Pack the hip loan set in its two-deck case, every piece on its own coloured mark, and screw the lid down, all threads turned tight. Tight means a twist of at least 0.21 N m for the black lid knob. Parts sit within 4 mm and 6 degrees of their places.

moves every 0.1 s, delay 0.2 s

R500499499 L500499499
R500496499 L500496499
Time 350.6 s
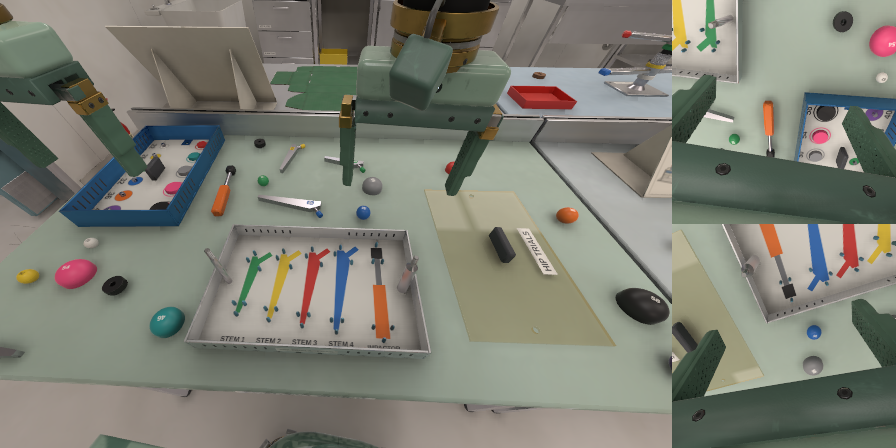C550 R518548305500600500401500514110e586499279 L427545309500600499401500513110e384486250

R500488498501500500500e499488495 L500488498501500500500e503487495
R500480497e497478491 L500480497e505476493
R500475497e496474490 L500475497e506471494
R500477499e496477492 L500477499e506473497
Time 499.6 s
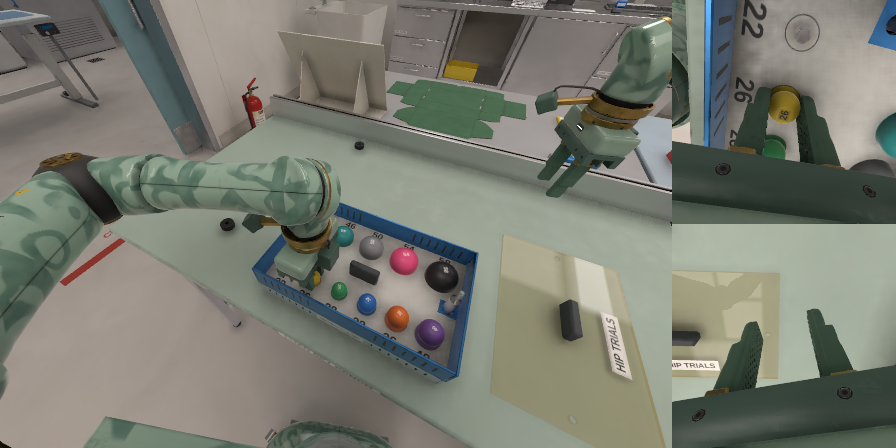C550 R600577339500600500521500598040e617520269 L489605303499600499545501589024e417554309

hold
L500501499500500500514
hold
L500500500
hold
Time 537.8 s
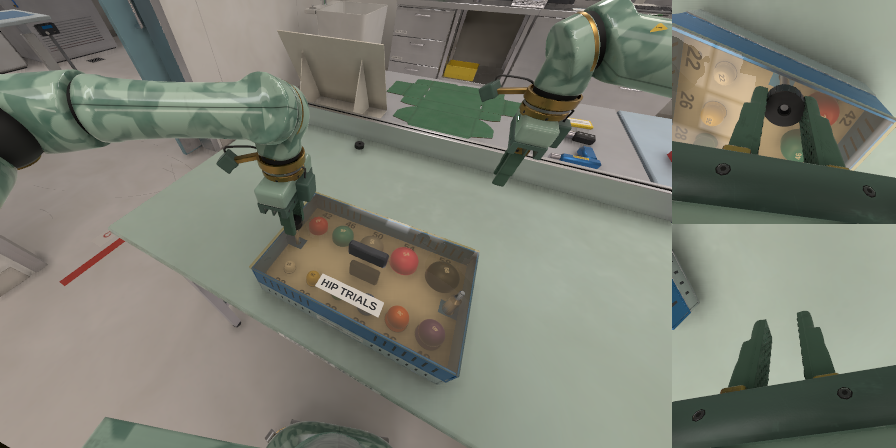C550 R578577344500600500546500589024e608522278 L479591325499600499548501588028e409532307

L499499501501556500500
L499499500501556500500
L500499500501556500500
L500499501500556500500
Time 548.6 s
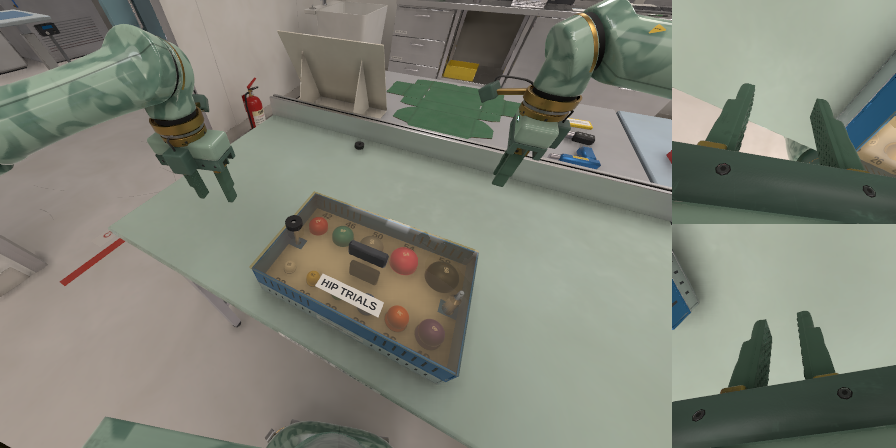C550 R578577344500600500546500589024e608522278 L432583339500600500600500499049e382539288

L442504517500471501500
L441506517500471501500
L442506517500471500500
L442506517501471500500
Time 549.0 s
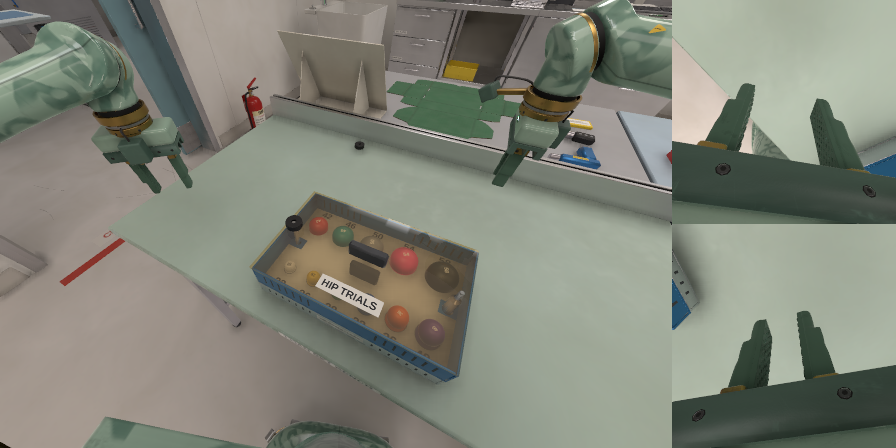C550 R578577344500600500546500589024e608522278 L406585346500600499591500542049e376540281

L442506517501471501500
L442506517500471501500
L448507516500473501500
L459510513501479501500
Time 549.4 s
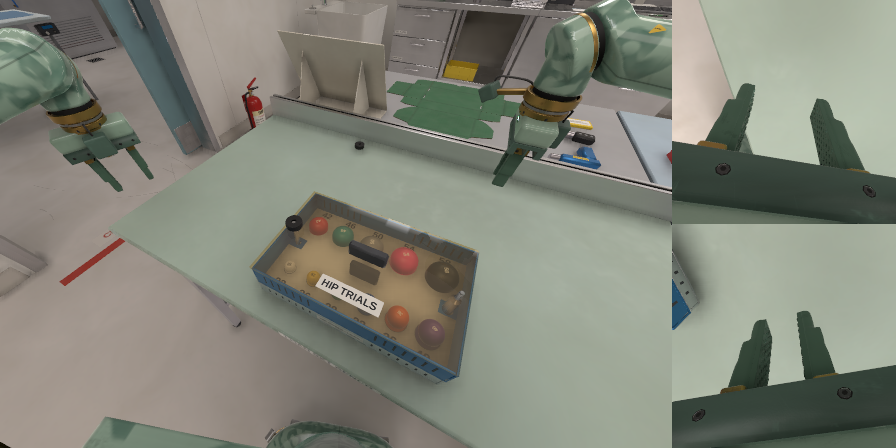C550 R578577344500600500546500589024e608522278 L381588353501600499564500577049e377540281

L473511509501487501500
L489507504500494501500
hold
L501499500
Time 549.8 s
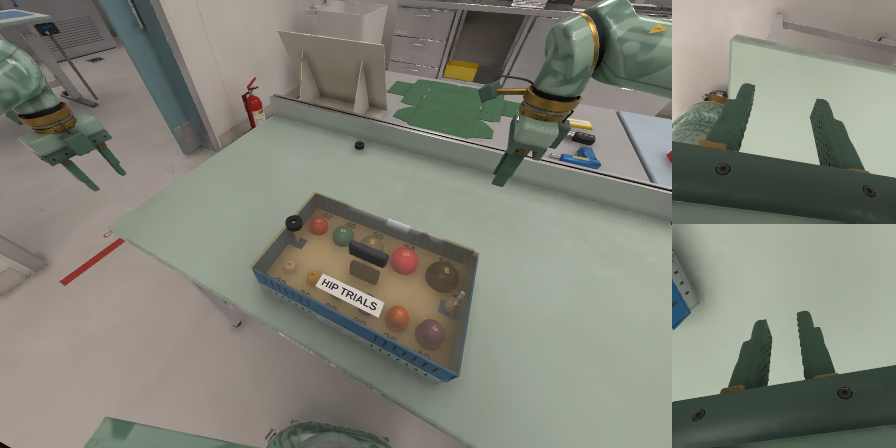C550 R578577344500600500546500589024e608522278 L368591356501600499546500589049e380541286

hold
B500501499
B500503493
B500507484
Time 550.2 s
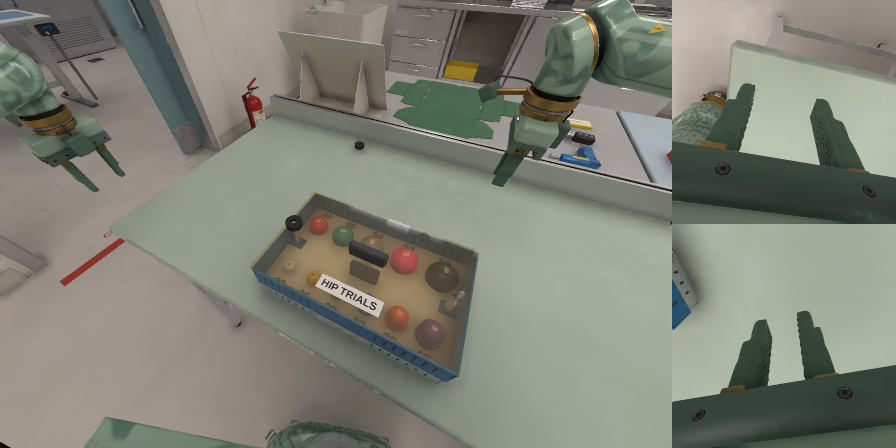C550 R578577344500600500546500589024e608522278 L368591357500600499545500589049e380541286

B501511474
B501515464
B502519456
B502522448
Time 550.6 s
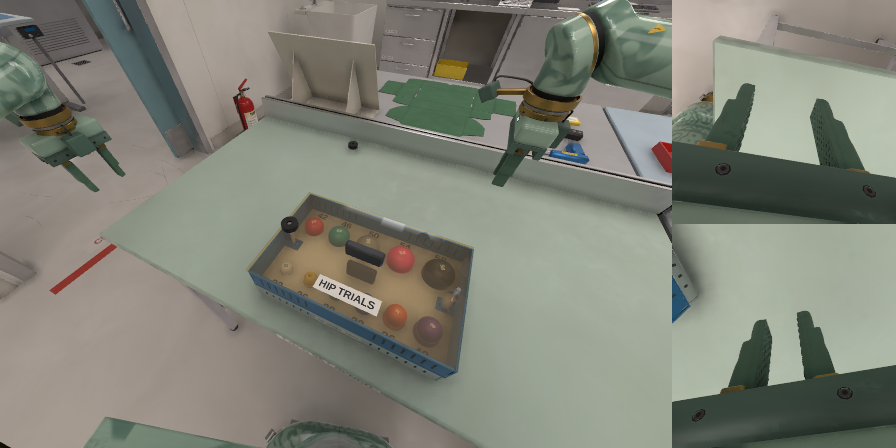C550 R578577344500600500546500589024e608522276 L368591357500600500546500589049e380541288

B502525440
B503528434
B504530429
B504532425
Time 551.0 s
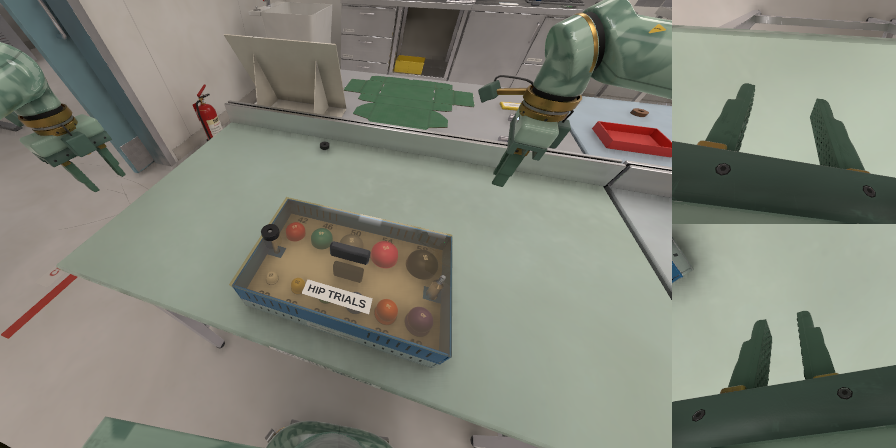C550 R578577344500600500546500589024e608522275 L368591357500600500546500589049e380541289

B503533422
B504534420
B504534418
B504534419
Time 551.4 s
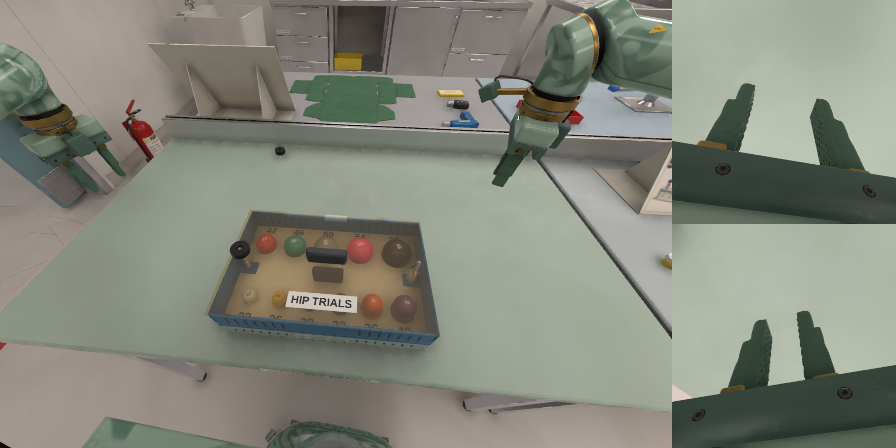C550 R578577344500600500546500589024e609522275 L368591357500600499546501589049e381541290

B504534421
B504532424
B503530428
B503529433
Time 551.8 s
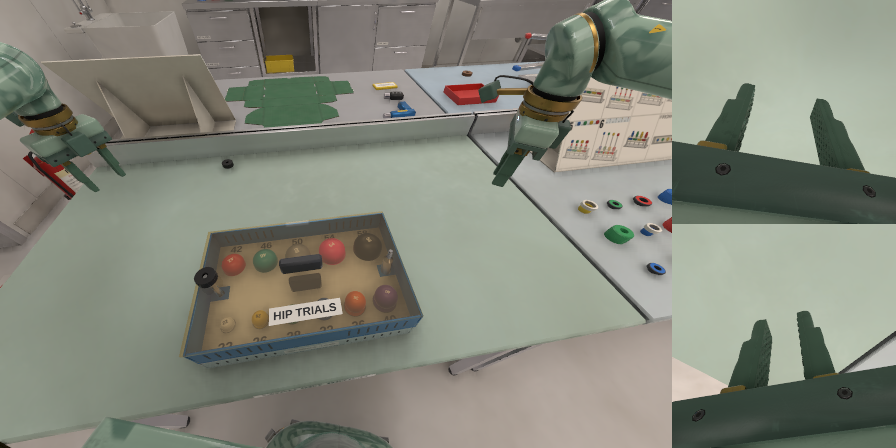C550 R578577344500600500546500589024e608522278 L368592357500600499546500589049e380541286

B503527438
B502523446
B502519453
B501516462
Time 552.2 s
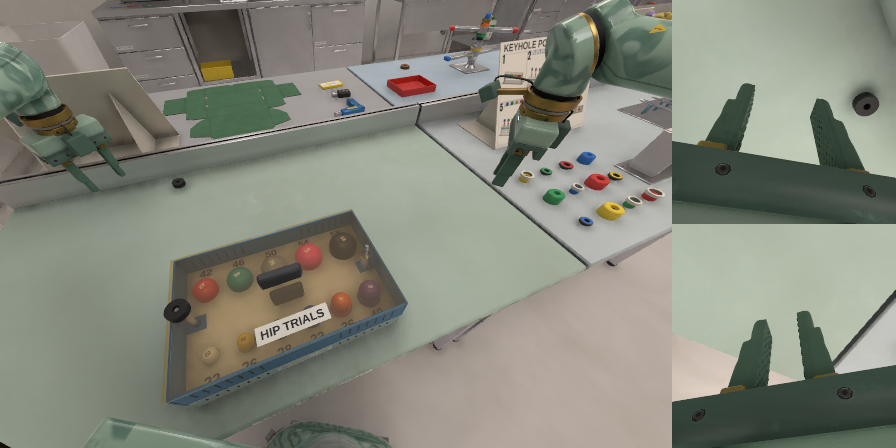C550 R578577344500600500546500589024e608522278 L368592357500600499546501589049e380541286

B501513471
B500509480
B500504490
hold
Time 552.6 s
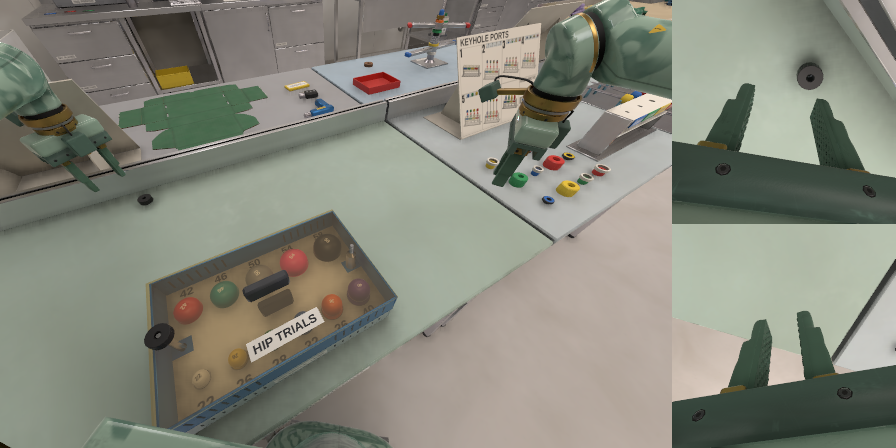C550 R578577344500600500546500589024e608522278 L368592357500600499546501589049e380541286

hold
hold
L500502500
L501513504500501500500
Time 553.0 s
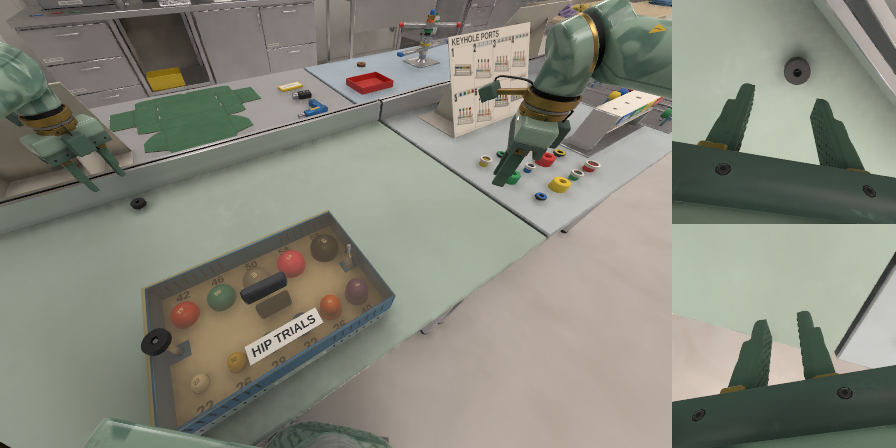C550 R578577344500600500546500589024e608522278 L368591357500600500546500589049e380541286

L502525509500503500500
L503529511501504500500
L502526510501503500500
L501515506
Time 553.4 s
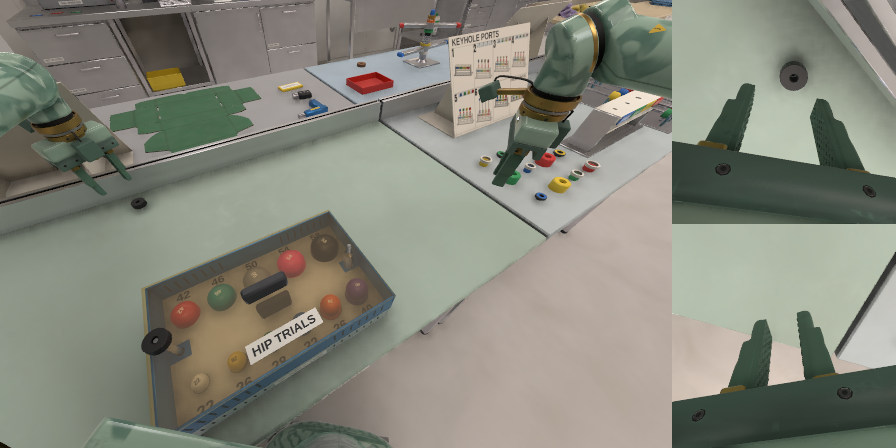C550 R578577344500600500546500589024e608522278 L369600360500600500549500587049e383545289

hold
hold
hold
L501503497
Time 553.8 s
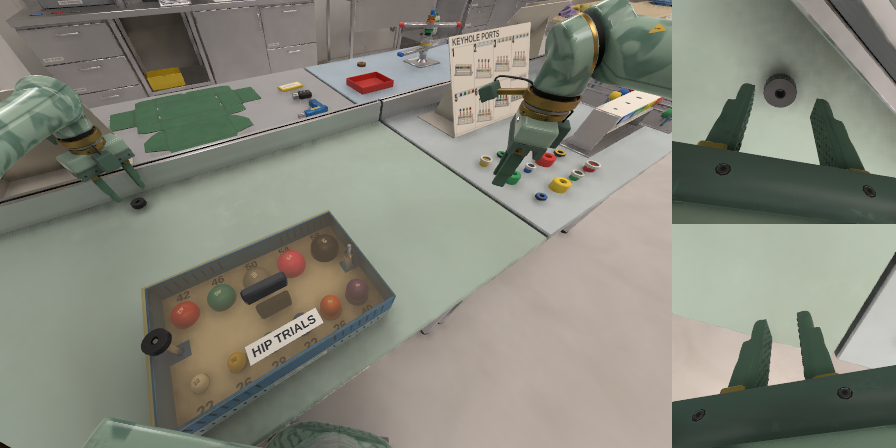C550 R578577344500600500546500589024e608522278 L369604362500600500550500587049e385547291

L503508496
L503513496
L502516497
L501515499
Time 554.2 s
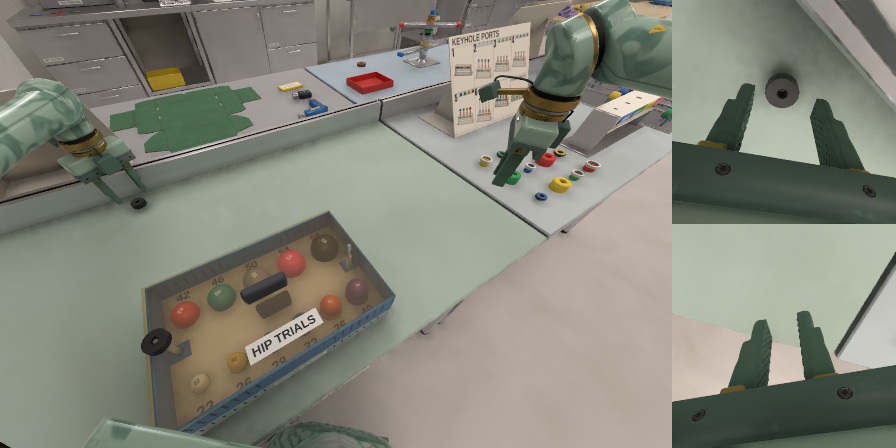C550 R578577344500600500546500589024e608522278 L370607361500600500550500587049e384548290

L500514499
L500510499
L500506500
hold
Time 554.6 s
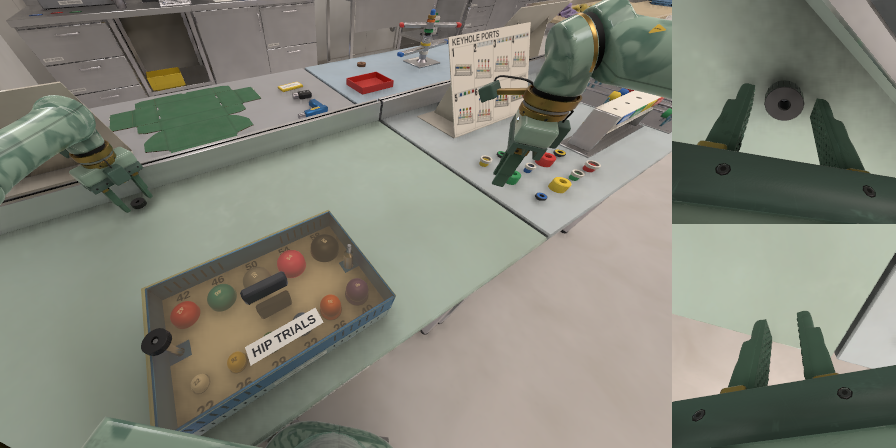C550 R578577344500600500546500589024e608522278 L370614360500600500550500587049e385551290

hold
L500499499
hold
L500499499500500500460
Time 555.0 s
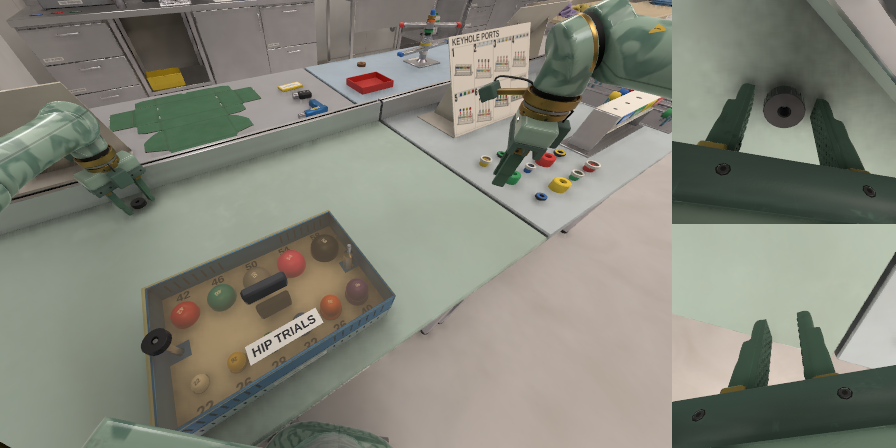C550 R578577344500600500546500589024e608522278 L370615360500600500550500587049e385551290

L500499499500500500460
L500499500500500500460
L500499500500500500490
L502498499500500500490
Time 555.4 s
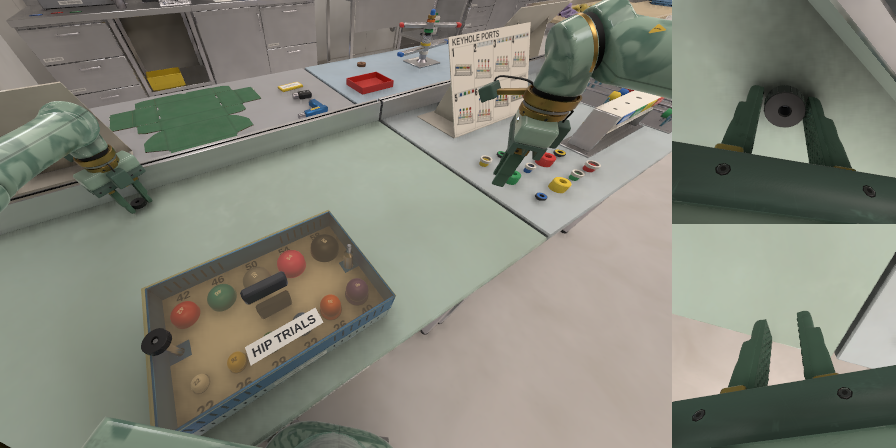C550 R578577344500600500546500589024e608522278 L370615360500600500550500587031e385551290

L512489495500500500490
L524480490
L539478484
L551480480e485489484
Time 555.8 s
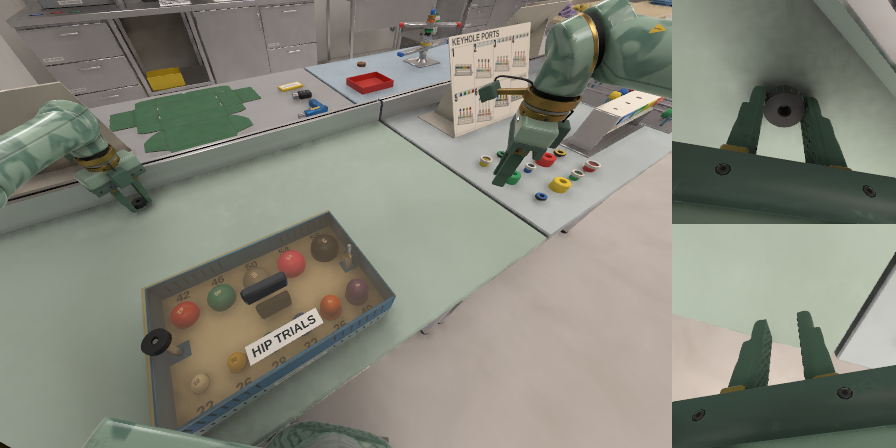C550 R578577344500600500546500589024e608522278 L374612359500600500550500587031e381549286

L557482478e489488487
L558483477
L558483477
L558483477
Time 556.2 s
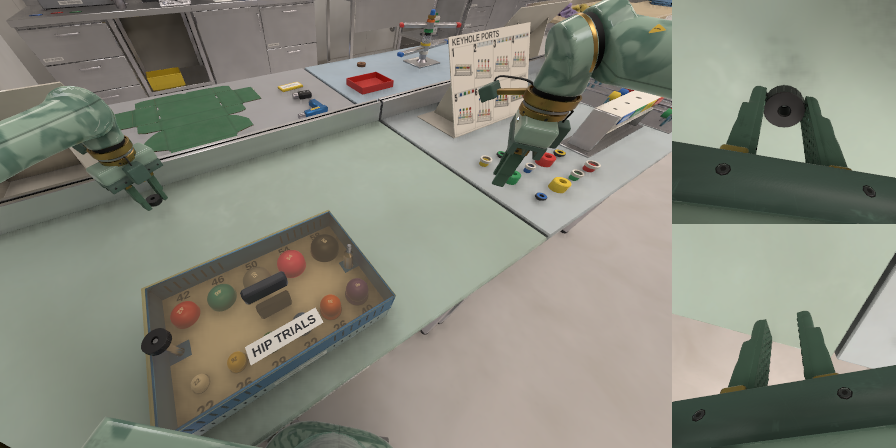C550 R578577344500600500546500589024e608522278 L396604351499600501550500587031e376545281

L558482478
L558482478
L558483478
L558483477
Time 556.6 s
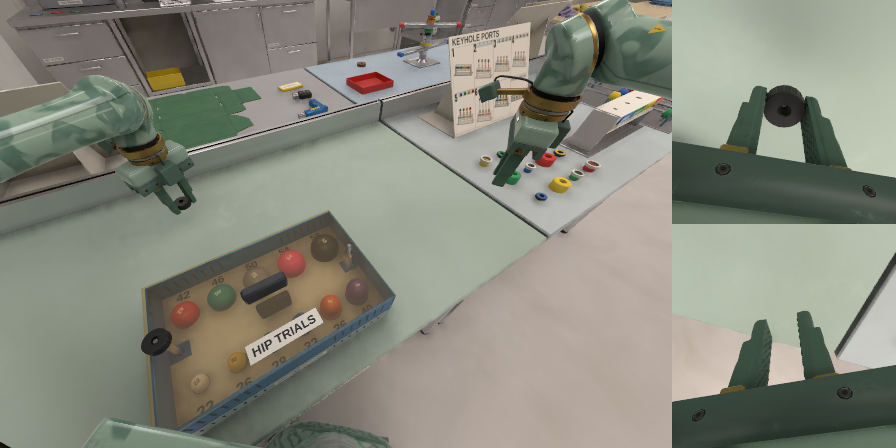C550 R578577344500600500546500589024e608522278 L423595341500600501550500587031e378543284

L559485477
L560487477
L559488477
L559489478
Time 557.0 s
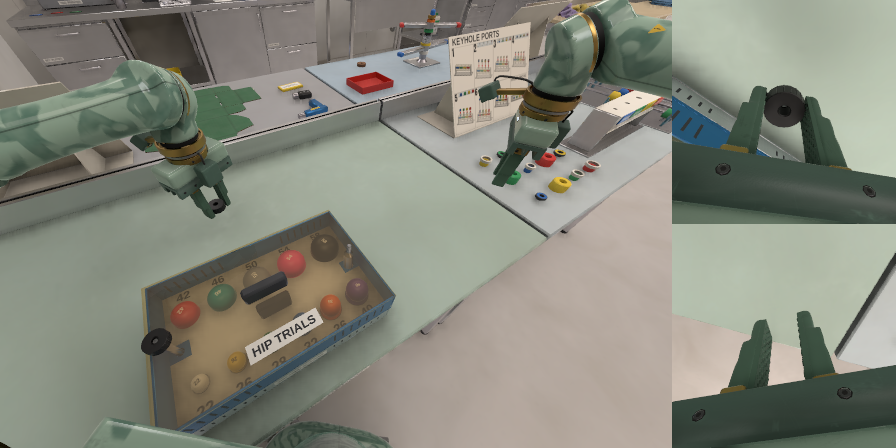C550 R578577344500600500546500589024e608522278 L445590333499600501550500587031e387539293

L559491477
L560492477
L559492477
L558492477
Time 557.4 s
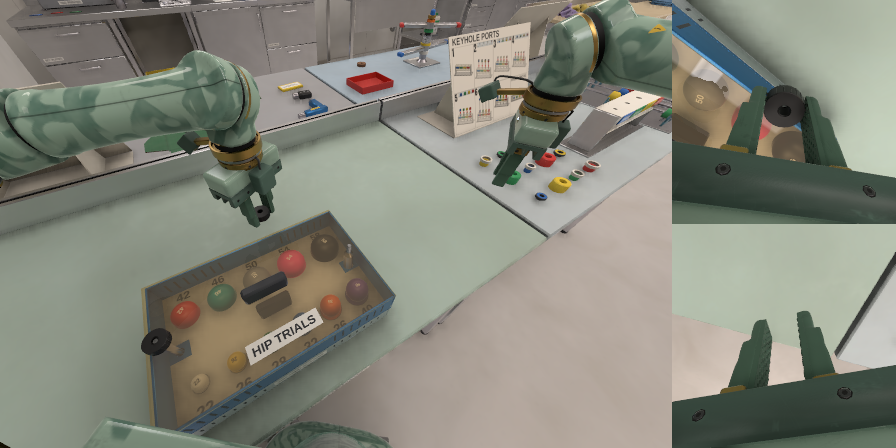C550 R578577344500600500546500589024e608522278 L474585322499600500550500587031e404534305

L558493477
L557495478
L547500482
L534505487
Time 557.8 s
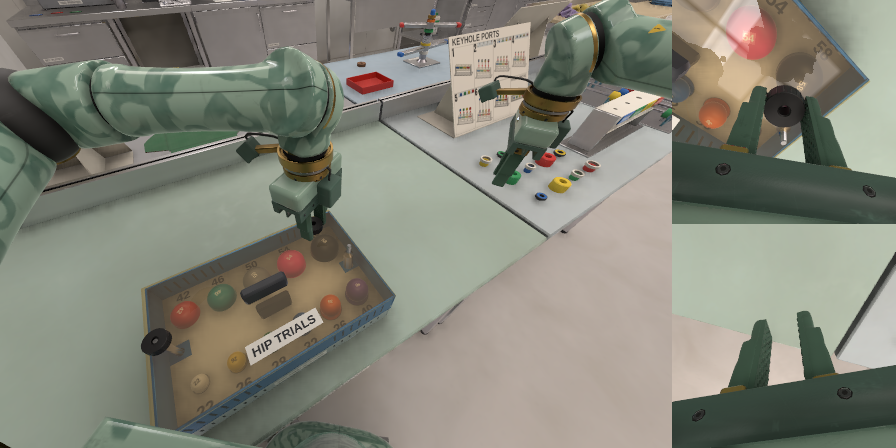C550 R578577344500600500546500589024e608522278 L499583313499600500550500587031e427529312

L518505493
hold
hold
hold
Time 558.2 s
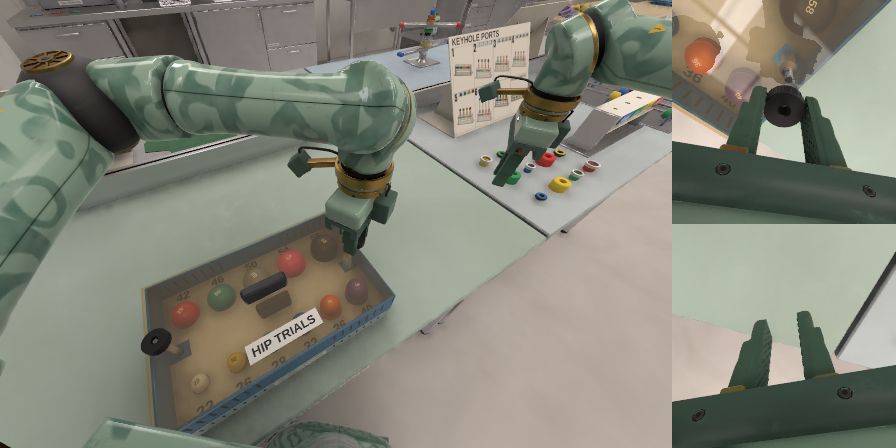C550 R578577344500600500546500589024e608522278 L508584310500600500550500587031e436529313

L494501504499501500500
L489502507
L491504505
L497506501
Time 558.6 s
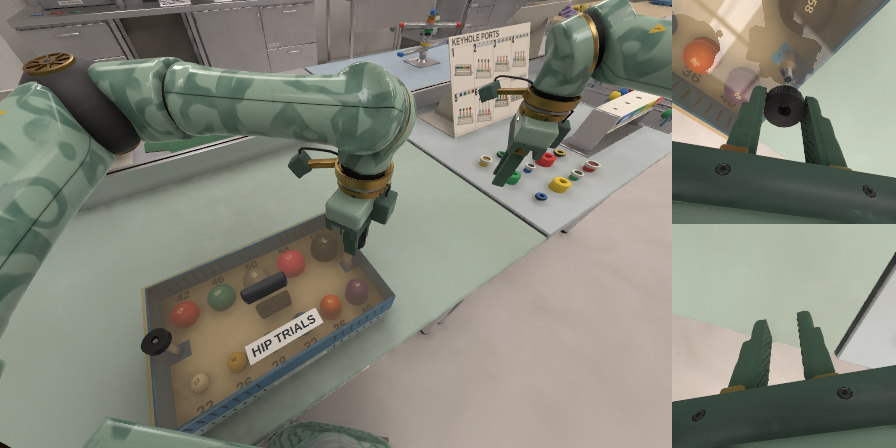C550 R578577344500600500546500589024e608522278 L507585311500600500550500586031e433530313

L500507499
L500507500
L500507500
L500507499
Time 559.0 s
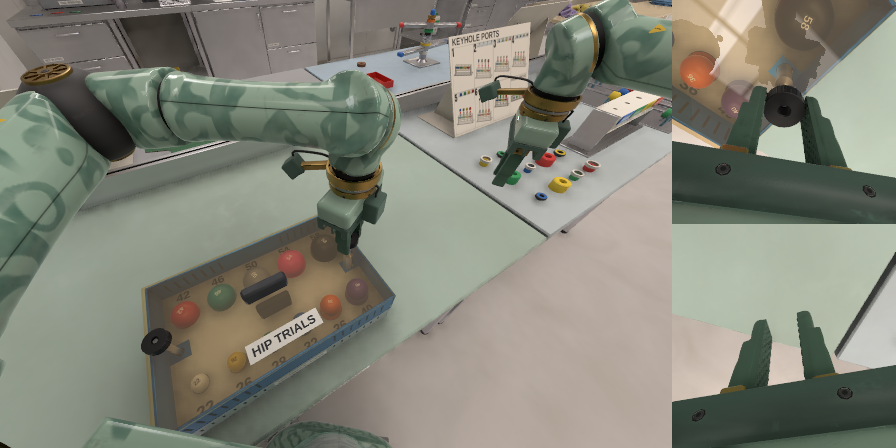C550 R578577344500600500546500589024e608522278 L505588312500600500550500586031e433532313

L500506500
L500504500
L500502500
hold
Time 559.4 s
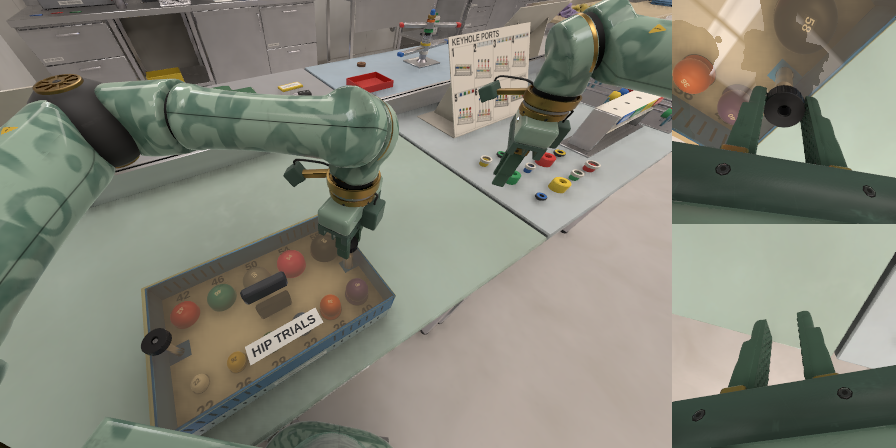C550 R578577344500600500546500589024e608522278 L505591312500600499550500586031e433534313

hold
L499500500500504500500
L499500500500523500500
L499500500500544500500
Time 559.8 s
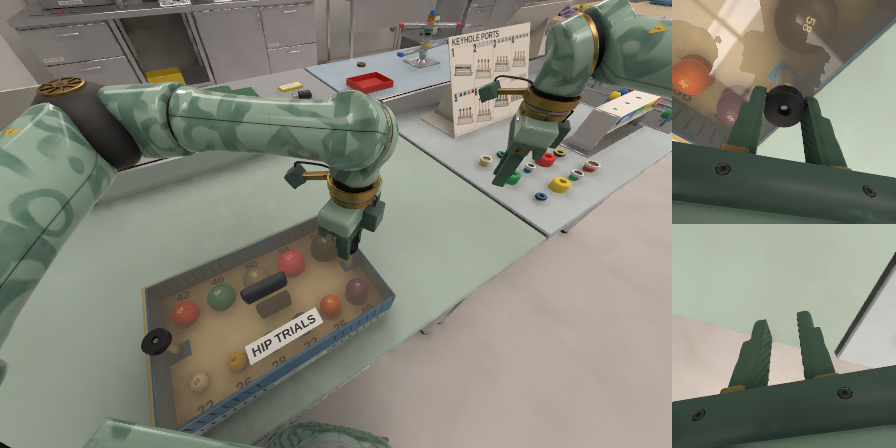C550 R578577344500600500546500589024e608522278 L505591312500600499552500585031e433535313

L499500500500554499500
L500499500500556499500
L500499501501556499500
L500499501501556499500
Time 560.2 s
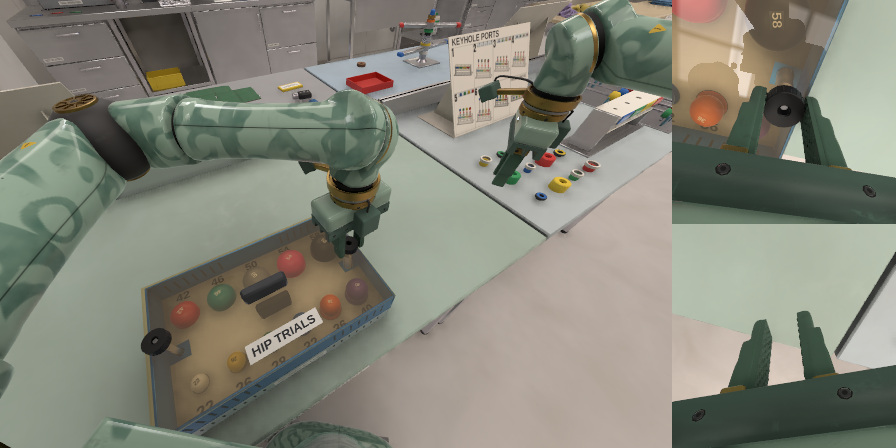C550 R578577344500600500546500589024e608522278 L505591311500600499592500538031e433542313

L500499501501556499500
L500499501501556499500
L500499501500556499500
L500499501500556499500
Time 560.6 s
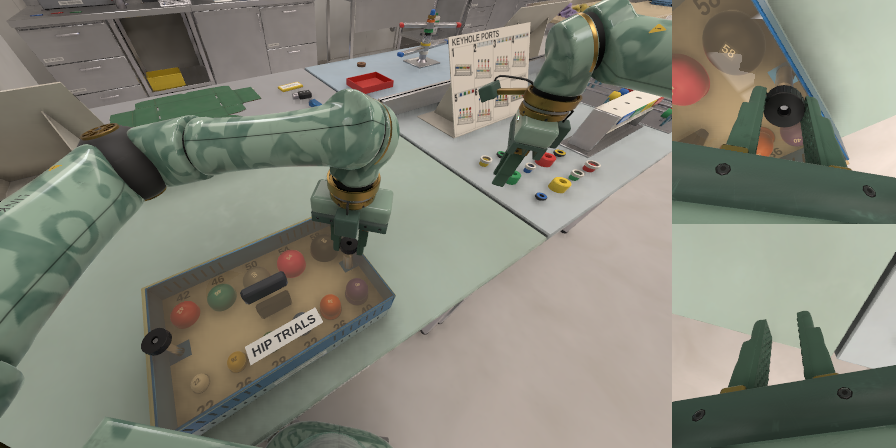C550 R578577344500600500546500589024e608522278 L505591311499600499590500457031e434549313

L500499500500556499500
L500499500500556499500
L500499500500556499500
L500499500500555499500
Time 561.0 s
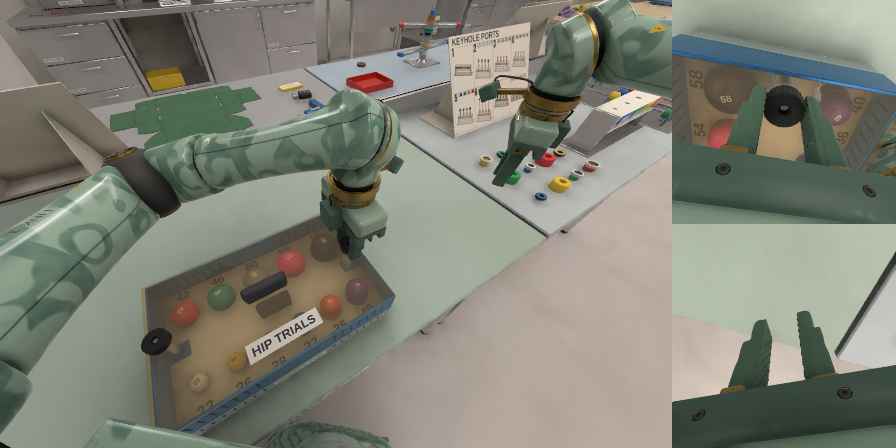C550 R578577344500600500546500589024e608522278 L505591311499600499519500402031e436556311

L499499500500548499500
L499499500500539499500
L499499500500523500500
hold
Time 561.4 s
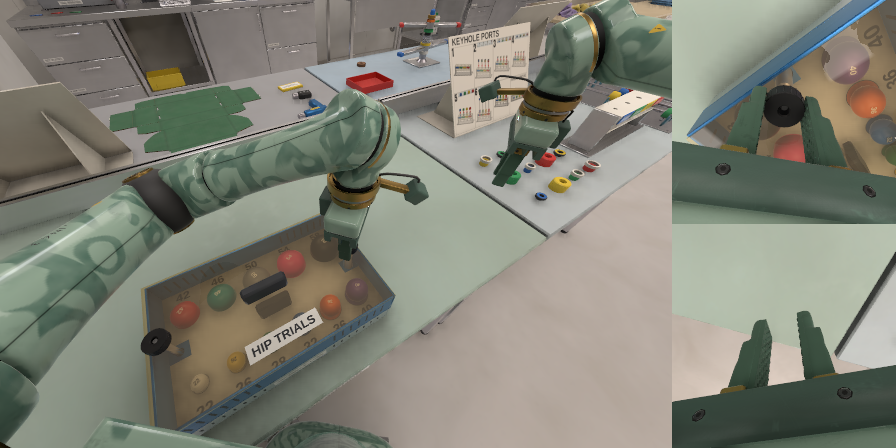C550 R578577344500600500546500589024e608522278 L505591312499600500455499411031e438562310

hold
L500499499500500500500
hold
hold
hold
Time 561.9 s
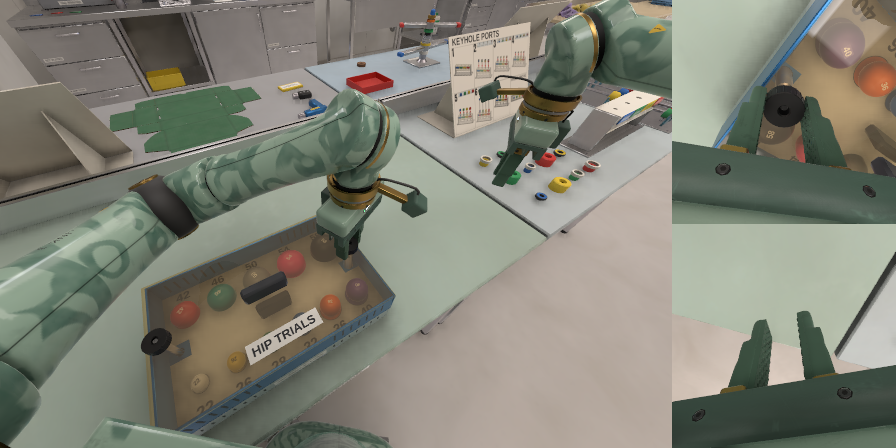C550 R578577344500600500546500589024e608522278 L505591312499600500443499418031e439563310

L499499500500476500519
L499499500501452500500
L499499500501443500500
L500499499500444499500
L500500499500444499500
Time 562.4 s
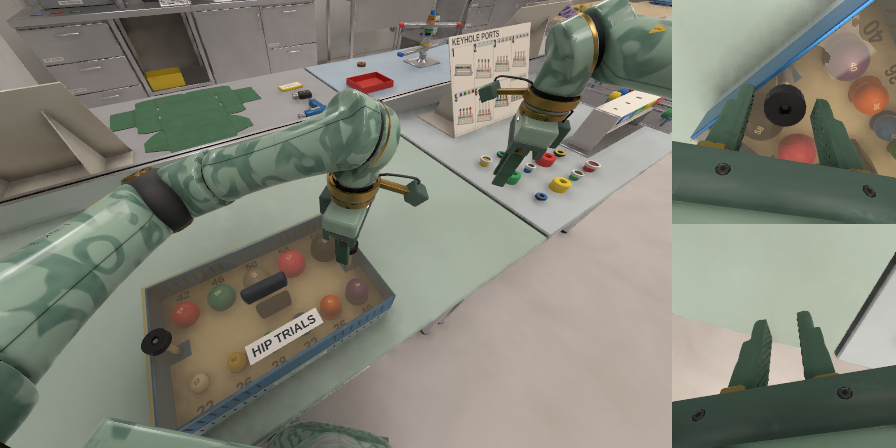C550 R578577344500600500546500589024e608522278 L505591312499600501496501400050e436557311

L500500499500444500500
L500499499500444500500e497481502
L500499499500444500500
L500499500500444500500
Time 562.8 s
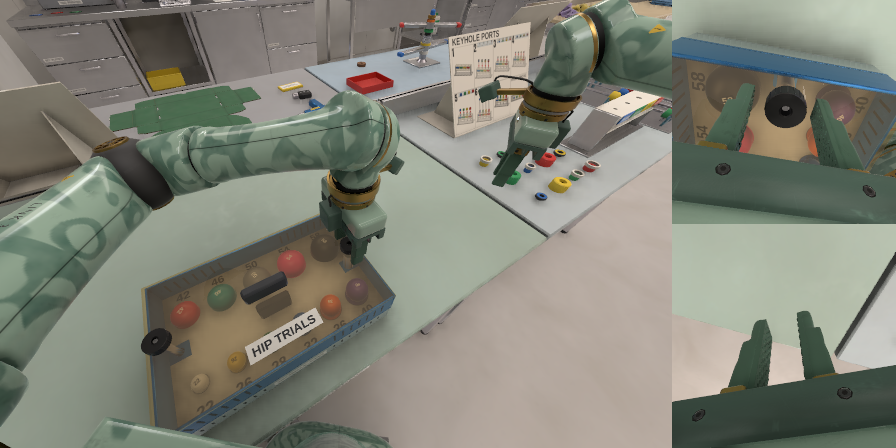C550 R578577344500600500546500589024e608522278 L505591312499600500564501423050e434547313

L500499500500444500500
L500499499500444500500
L500499499500444500500e498482500
L500499499500444500500
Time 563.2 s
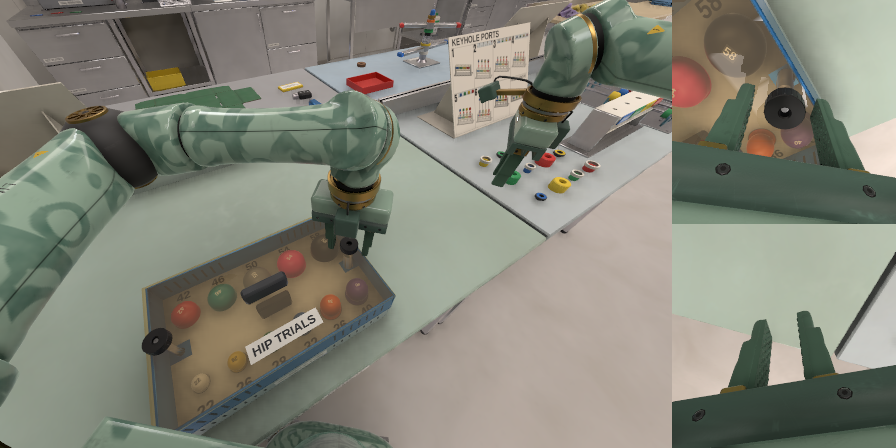C550 R578577344500600500546500589024e608522278 L505591312499600499600501497050e433538313

L500499499500444500500
L500499499500444500500
L500499499500444500500
L500499499500444500500
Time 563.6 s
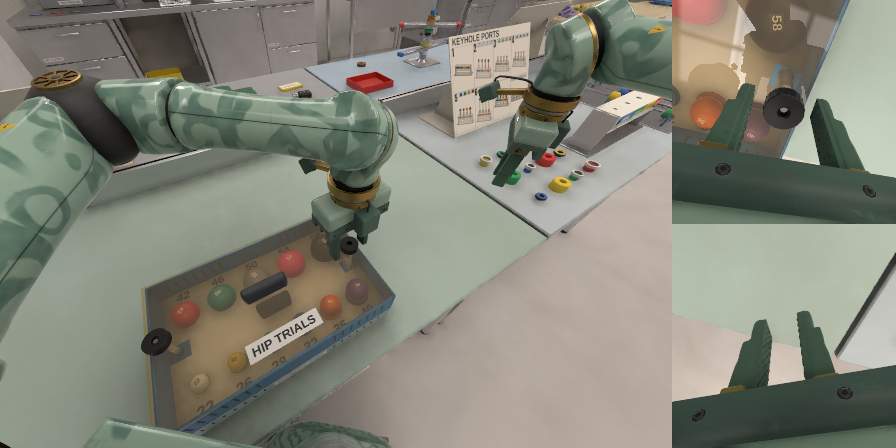C550 R578577344500600500546500589024e608522278 L505591312499600499568501573050e433529313

L500499500500444500500
L500500500500444500500
L500500499500444500500
L500499499500444500500
